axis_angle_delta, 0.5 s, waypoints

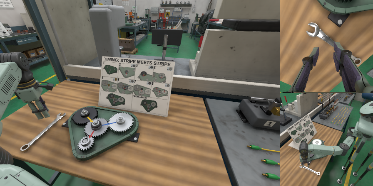R 546 563 86, 0 0 -100, -81 -58 0, 35. Base. Camera 242 19 485, 80 18 -57, 22 -98 0

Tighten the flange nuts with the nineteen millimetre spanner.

position: -0.4 -0.8 -3.4; rotation: 0.00 0.00 1.00 47.6; gripper: 3.8
base: 0.0 0.0 0.0
